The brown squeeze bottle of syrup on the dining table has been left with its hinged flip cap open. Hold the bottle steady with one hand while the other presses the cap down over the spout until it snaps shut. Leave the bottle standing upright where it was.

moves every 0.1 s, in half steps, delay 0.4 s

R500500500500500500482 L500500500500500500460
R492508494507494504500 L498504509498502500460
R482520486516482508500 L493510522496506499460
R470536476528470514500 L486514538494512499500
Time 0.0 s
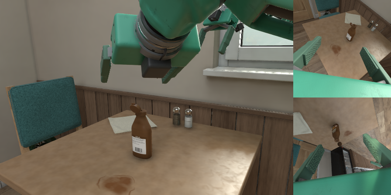C515 R550513445459587472553498415104e626498392 L492519354473552581596509526104e598507278

R458546469538460520500 L483518551493516497500
R452554464544456520500 L483522559491518498460
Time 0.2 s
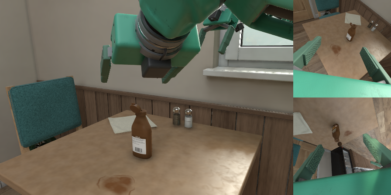C515 R550514445458587473554500416104e626498392 L492519355474552581596509525104e597507277

R452554464548454520500 L483524559491518498460
R453554466549454517500 L483524559491518498460
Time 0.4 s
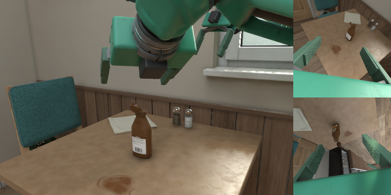C515 R547517442457587477562510422092e627501390 L491520358477554581597509522098e593509277

R453554468549456515500e531534476 L483522558491518498460e458504514
R453556468550456513500 L483524558491518498460
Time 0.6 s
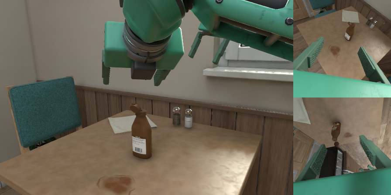C515 R542523439454587483572525435086e630504386 L489523364483557581598509515081e585511279

R453554468551456508500 L483524558491520498460
R454556470551456506500 L481522560491520498460
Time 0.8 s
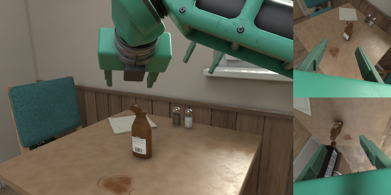C515 R537528435451587490579539454086e634506382 L488525371488559580599508508063e578513281

R452558472552456504500 L483524559493518497464
R454560472552456502500 L485526559493518497500
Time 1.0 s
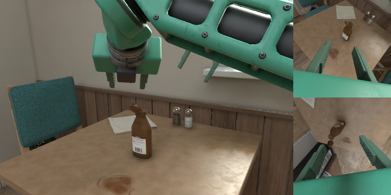C515 R532534432448586498583550474086e637510380 L486528376494562578600508502045e571512284

R455558474553456500500 L486528555493518497500
R455560476555458499500e507502504 L485526557493520497500e439502545
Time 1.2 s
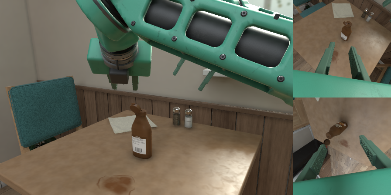C515 R527539429446584505584554497086e640511380 L484530383500564577600507494027e564512288

R456562480555458497500 L487528557493520497500
R457564483554460493500 L487528557495520497500
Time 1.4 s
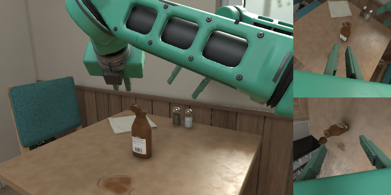C515 R522546426445582512583553520086e642512380 L483533389505566575599506488009e557512292

R456564490555462491500 L488530554495518497500
R461562493553464490500 L491532547495516497500
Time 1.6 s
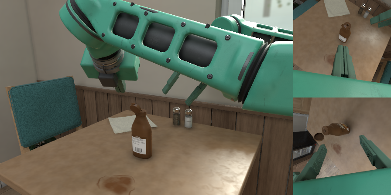C515 R518552424443580519578546542086e643513381 L481536394511568573598505481000e551512296

R469556499547470489500 L493530541496516499500
R478544503535478492500 L499526531498512499500
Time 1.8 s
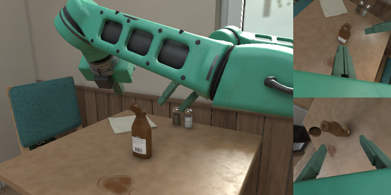C515 R513558422441577526572535560086e642513382 L480539400517569570596503473000e545511301

R485532506525484494500 L501520520498508499500
R493518504516490496500 L502514510
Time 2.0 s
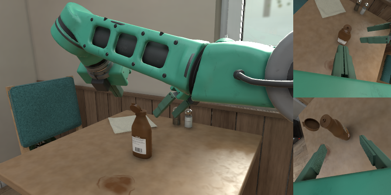C515 R509564421440574532564519574086e640515383 L479542406522570568595501468000e540509306

R499510502 L501506504500502500500
hold
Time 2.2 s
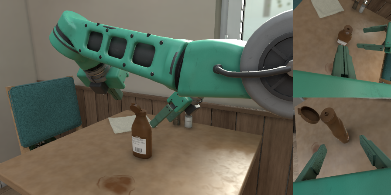C515 R506570421440570538557504582086e638515384 L479545410527570566593500462000e537507309

hold
R498502500 L500500500
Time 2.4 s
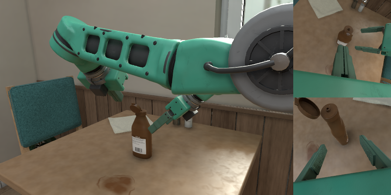C515 R506571422440569539555500584086e637516384 L479546410528571565592500461000e535507310

R487514507 L503508505
R475530516 L507514513
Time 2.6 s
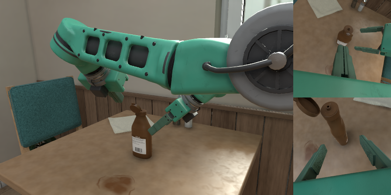C515 R505572422440569539554500584086e637516384 L479546411528571565592500461000e535507311

R465542525498498500500 L510520518
R459548528 L513524520
R455550527500498500500 L515528519
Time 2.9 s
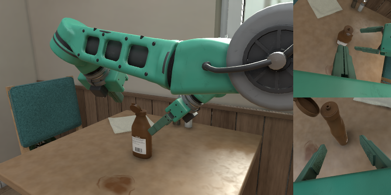C515 R505572422440569539554500584086e636516384 L479546411528571565592500461000e535507311

R455552527 L512528518
R460544522 L510528518
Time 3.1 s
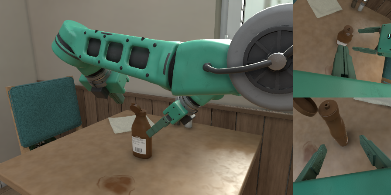C515 R502576424440569539554500584086e631517385 L480548412528571565592500461000e536507311

R469534518500500500460 L510528516
R480524513500500500460 L510524514
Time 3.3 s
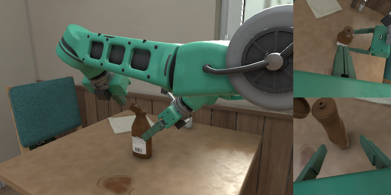C515 R498581427439570538554500584086e626517386 L482551414528571565592500461000e536507312

R488516509500500500460 L507520511
R493508504 L506516507
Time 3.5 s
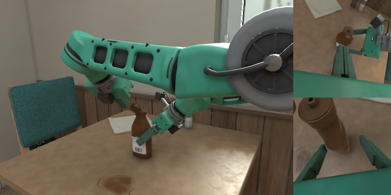C515 R493586430439570538553500585086e620517387 L483554416528571565592500461000e536507313

L503510503
R500500500500500500460 L500504502
